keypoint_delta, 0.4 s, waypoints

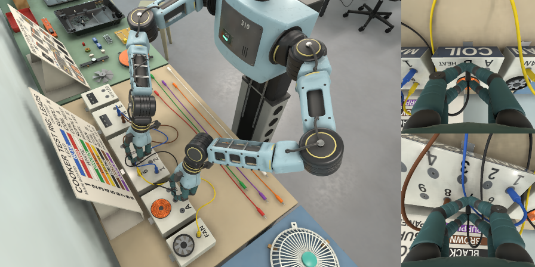R -199 825 513, -21 95 -24, 75 0 -66, 0, tips 18 -4 130, 19 5 131, -19 8 131, -19 -8 131. L -35 826 376, -26 95 -18, 55 0 -83, 0, tips 19 3 131, 19 -8 132, -19 -8 130, -19 9 130. Base. Camera 912, 3 80 60, 100 -4 0

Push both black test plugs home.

R499513500496499504503500498t500519489i500471481m500469480r500531480 L499511499501501501501501501t500482490i500527484m500522488r500478488 B500500500
